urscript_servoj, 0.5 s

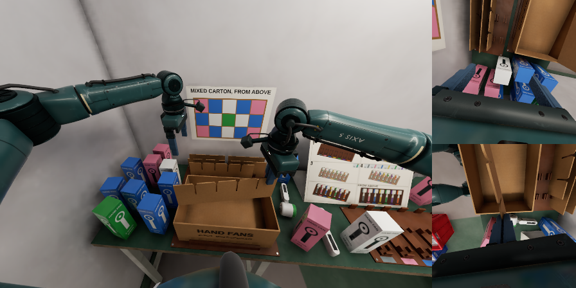R joints 88 38 -81 110 -89 97 -29, 418 -127 235, 1 0 -100, 98 19 1, 2. L joints 102 32 -97 78 100 -91 -45, 543 180 266, 0 0 -100, -100 0 0, 110. Torso joints 420. Base. Head 5 36. Camera 116 8 577, 81 7 -59, 9 -100 0
servoj([1.5369, 0.6642, -1.4188, 1.9239, -1.5560, 1.6978, -0.5011]) # right
rq_move(250) # right
servoj([1.7753, 0.5667, -1.6885, 1.3616, 1.7423, -1.5964, -0.7794]) # left
rq_move(0) # left
set_torso([0.420])
set_base([0.000, 0.000, 0.0000])
set_head([0.0875, 0.6298])

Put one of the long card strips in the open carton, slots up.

servoj([1.5237, 0.6696, -1.4245, 1.9520, -1.5633, 1.6899, -0.4865]) # right
rq_move(255) # right
